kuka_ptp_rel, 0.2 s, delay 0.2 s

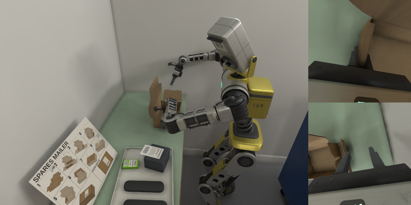R joints 96 78 -103 93 95 -60 11, 487 -426 942, 36 16 -92, 5 -99 -15, 50. L joints 68 10 -94 86 48 -79 86, 470 -17 800, 34 2 -94, 6 -100 0, 9. Torso joints 410. Base. Camera 155 1002 1641, 28 -81 -52, -95 -30 -5

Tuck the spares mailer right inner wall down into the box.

R: PTP_REL {A1 -0.99, A2 -1.94, A3 -4.45, A4 -1.58, A5 1.58, A6 5.68, A7 -0.86}
L: PTP_REL {A1 0.27, A2 0.11, A3 0.17, A4 0.37, A5 0.23, A6 -0.33, A7 0.02}
L: GRIP(8.9)
SET_torso({t1 -3.0})
